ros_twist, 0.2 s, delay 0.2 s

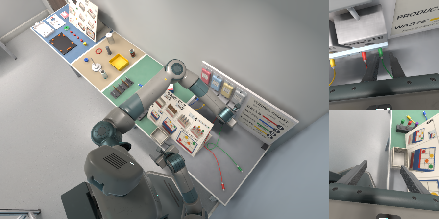R 250 183 962, -11 62 -77, 97 23 5, 104. L 707 112 939, 34 7 -94, 20 -98 0, 32. Camera 190 -171 2148, 17 42 -89, 85 -52 -8

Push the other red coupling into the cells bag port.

right_twist: {linear: {x: -0.001, y: 0.000, z: 0.000}, angular: {x: 0.00, y: 0.00, z: 0.00}}
right_gripper: {position: 0.104}
left_twist: {linear: {x: -0.070, y: -0.183, z: -0.008}, angular: {x: -0.02, y: -0.08, z: -1.13}}
left_gripper: {position: 0.032}
